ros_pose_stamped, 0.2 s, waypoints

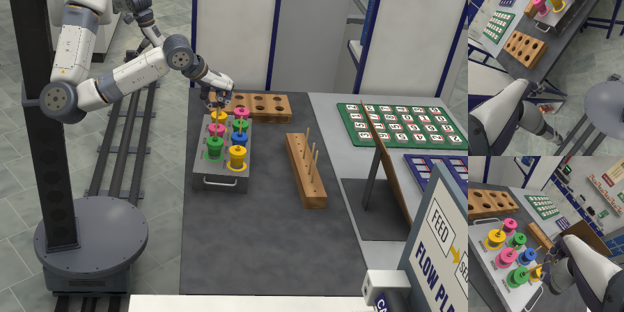R 367 -444 228, 10 -3 -99, 99 9 10, 0, tips 18 38 106, 19 54 108, 7 45 62, -10 44 55, -22 42 51. L 266 83 130, -23 18 -96, -78 55 29, 96, tips 15 12 123, 21 -106 124, 4 -106 125, -13 -107 122, -28 -104 102. Base. Camera -28 -1654 953, 29 77 -57, 95 -30 7
right_pose: {position: {x: 0.3670, y: -0.4442, z: 0.2281}, orientation: {x: 0.673, y: 0.738, z: 0.022, w: 0.048}}
right_gripper: {position: 0.0000}
right_thumb: {thumb_x: 0.0178, thumb_y: 0.0382, thumb_z: 0.1056}
right_index: {index_x: 0.0189, index_y: 0.0536, index_z: 0.1079}
right_middle: {middle_x: 0.0067, middle_y: 0.0451, middle_z: 0.0623}
right_ring: {ring_x: -0.0098, ring_y: 0.0436, ring_z: 0.0553}
right_little: {little_x: -0.0222, little_y: 0.0418, little_z: 0.0509}
left_pose: {position: {x: 0.2662, y: 0.0831, z: 0.1300}, orientation: {x: 0.457, y: -0.877, z: -0.134, w: 0.063}}
left_gripper: {position: 0.0960}
left_thumb: {thumb_x: 0.0151, thumb_y: 0.0120, thumb_z: 0.1231}
left_index: {index_x: 0.0211, index_y: -0.1057, index_z: 0.1242}
left_middle: {middle_x: 0.0040, middle_y: -0.1062, middle_z: 0.1253}
left_ring: {ring_x: -0.0126, ring_y: -0.1069, ring_z: 0.1215}
left_little: {little_x: -0.0282, little_y: -0.1044, little_z: 0.1022}
base: {forward: 0.0000, left: 0.0000, turn_left: 0.000}

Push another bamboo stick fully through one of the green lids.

right_pose: {position: {x: 0.3665, y: -0.4446, z: 0.1909}, orientation: {x: 0.673, y: 0.738, z: 0.022, w: 0.046}}
right_gripper: {position: 0.0002}
right_thumb: {thumb_x: 0.0228, thumb_y: 0.0656, thumb_z: 0.0836}
right_index: {index_x: 0.0259, index_y: 0.0271, index_z: 0.0837}
right_middle: {middle_x: 0.0067, middle_y: 0.0460, middle_z: 0.0617}
right_ring: {ring_x: -0.0099, ring_y: 0.0437, ring_z: 0.0551}
right_little: {little_x: -0.0218, little_y: 0.0418, little_z: 0.0512}
left_pose: {position: {x: 0.2666, y: 0.0825, z: 0.1300}, orientation: {x: 0.457, y: -0.877, z: -0.134, w: 0.063}}
base: {forward: 0.0000, left: -0.0002, turn_left: 0.000}
